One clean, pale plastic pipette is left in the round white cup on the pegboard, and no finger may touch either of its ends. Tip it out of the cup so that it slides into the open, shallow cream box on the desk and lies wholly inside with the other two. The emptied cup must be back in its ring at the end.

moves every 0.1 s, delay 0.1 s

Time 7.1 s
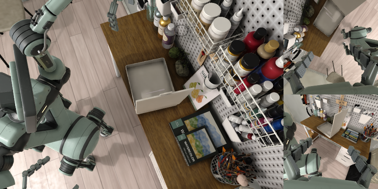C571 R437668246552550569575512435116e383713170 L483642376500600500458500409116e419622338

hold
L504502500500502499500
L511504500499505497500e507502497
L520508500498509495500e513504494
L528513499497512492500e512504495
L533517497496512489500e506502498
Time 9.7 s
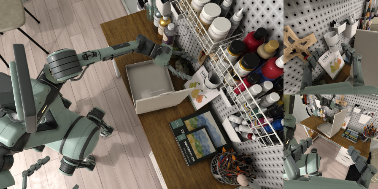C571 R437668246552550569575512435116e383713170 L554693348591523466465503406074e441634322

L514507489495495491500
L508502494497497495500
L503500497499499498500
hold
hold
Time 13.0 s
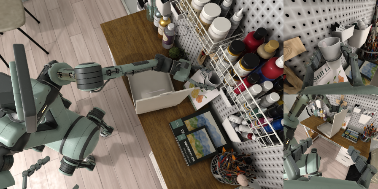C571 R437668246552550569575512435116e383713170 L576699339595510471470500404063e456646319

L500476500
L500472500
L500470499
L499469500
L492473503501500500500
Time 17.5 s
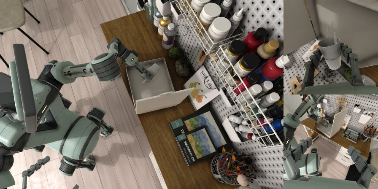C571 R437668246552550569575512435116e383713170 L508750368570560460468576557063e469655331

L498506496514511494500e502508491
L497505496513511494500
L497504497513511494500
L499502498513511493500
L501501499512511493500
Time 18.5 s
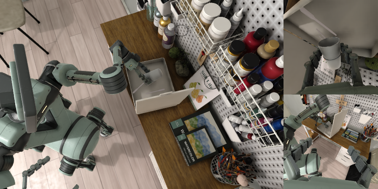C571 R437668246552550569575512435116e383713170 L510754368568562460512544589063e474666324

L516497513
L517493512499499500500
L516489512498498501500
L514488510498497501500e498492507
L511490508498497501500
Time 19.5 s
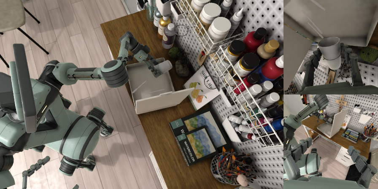C571 R437668246552550569575512435116e383713170 L522748377568562461509546589063e475664329

L498495499496497502500
L496489498492494503500
L495484498489491504500
L494483498487490505500
L494482498486490506500
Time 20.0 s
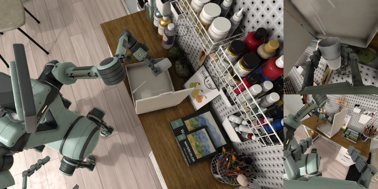C571 R437668246552550569575512435116e383713170 L520743376569560460497558582063e473660330

L495481498486490506500
L496481498486489505500
L496482498486489505500
L497482498486490505500
L498482498486490505500
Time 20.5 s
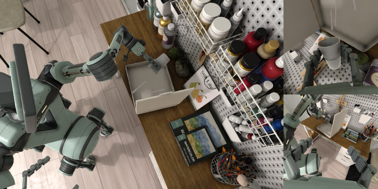C571 R437668246552550569575512435116e383713170 L517732375572557459475576561063e466651330

L499481497485490504500
L499481497485490504500
L499482497486490505500
L500482496486491505500e485487500
L502482495485491504500e485487500
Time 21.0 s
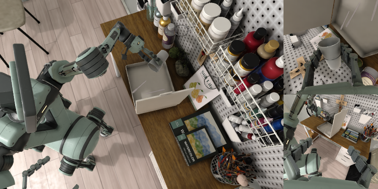C571 R437668246552550569575512435116e383713170 L517722374575552458458585531063e459644330

L503482495485490504500e485489498
L504483495485490504500
L505482494485491503500
L506482493485491503500
L507483493484491504500
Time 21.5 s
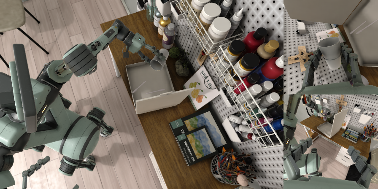C571 R437668246552550569575512435116e383713170 L519712371579545458449586497063e451638329

L507483492484491503500
L508483491485491503500
L509483491485491503500
L510483490484492503500
L511483490484492502500
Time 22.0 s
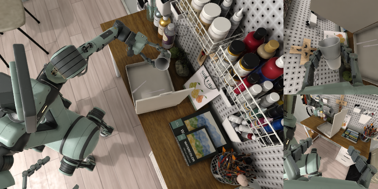C571 R437668246552550569575512435116e383713170 L524702365584537460447575460063e443634325

L512483490484492502500
L513484489484492503500
L514483488483492502500e487495496
L515484488483492502500
L516484488484493502500
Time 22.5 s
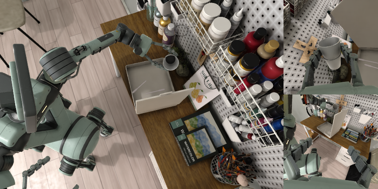C571 R437668246552550569575512435116e383713170 L531694360588529462452557434063e437632322

L519484486484493501500
L521485486483493501500
L524486486483494501500
L528486485483494501500
L534488483483494501500e505502500
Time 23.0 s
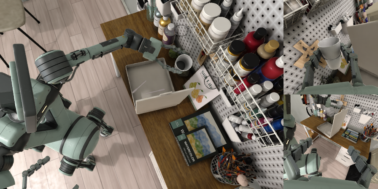C571 R437668246552550569575512435116e383713170 L543685352592520465460531413063e435632320

L539489481484495500500e510504502
L543492482486496500500e516507501
L544495483488496500500e520510501
L542497485491497500500
L537500487493498500500
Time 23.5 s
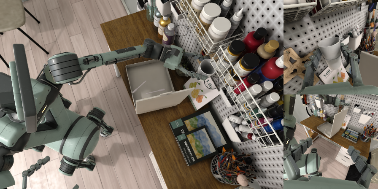C571 R437668246552550569575512435116e383713170 L565680342594512469468505405063e442635320

L526504491496498499500
L515507496498499499500
L506505499
L502503500
L500500500
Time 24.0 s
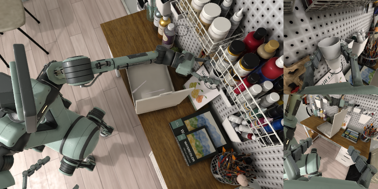C571 R437668246552550569575512435116e383713170 L576682339595510470470500405063e450640321

hold
hold
hold
L500506500
L500513500500499500500
L500517500
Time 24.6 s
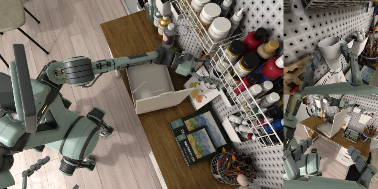C571 R437668246552550569575512435116e383713170 L576684339595510470470500405063e450641320

L500519500
L500519500
L500517500500500501500
L500515500
L500513500e506504501
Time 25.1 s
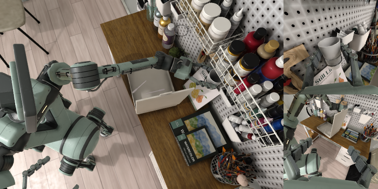C571 R437668246552550569575512435116e383713170 L576695339595511471471500404063e455645318

L500512500e505504501
L500509501e504504500
L500505501e502502500
Le501500500
hold
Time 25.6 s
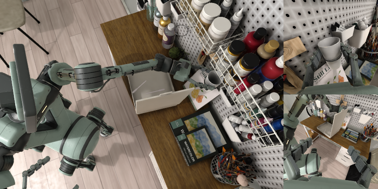C571 R437668246552550569575512435116e383713170 L576699339595511471471500404063e456647319

hold
L500500499500500500511
hold
L500500500
hold
hold
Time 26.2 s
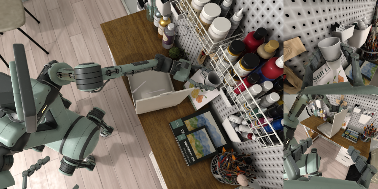C571 R437668246552550569575512435116e383713170 L576699339595511471471500404074e456647318

hold
L498500500
L492499502
L485498504
L477497507501500502500
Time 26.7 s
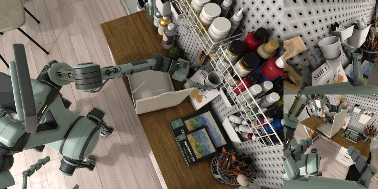C571 R437668246552550569575512435116e383713170 L573698339595511471471500404074e456646318

L470496510502500504500
L464494511502500507500e473479503
L461494511502500509500e467477505
L462493512503500510500
L465494511504500511500
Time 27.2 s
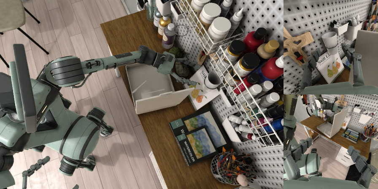C571 R437668246552550569575512435116e383713170 L555696345593522472471500404074e443637318

L474495508503500509500
L483497506502500506500
L492499503
hold
hold
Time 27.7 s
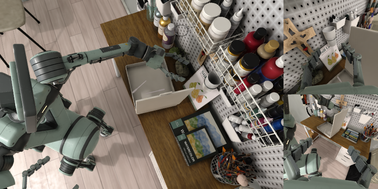C571 R437668246552550569575512435116e383713170 L544694348590534473471500404074e431631319

hold
hold
hold
hold
hold
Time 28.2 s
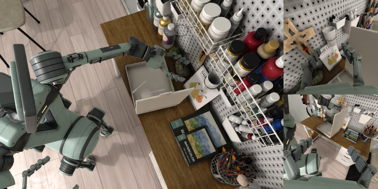C571 R437668246552550569575512435116e383713170 L544694348590534473471500404074e431631319

hold
hold
hold
hold
hold
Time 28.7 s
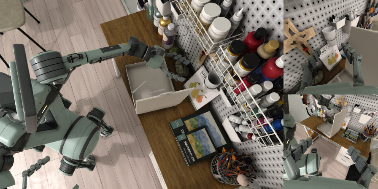C571 R437668246552550569575512435116e383713170 L544694348590534473471500404074e431631319

done
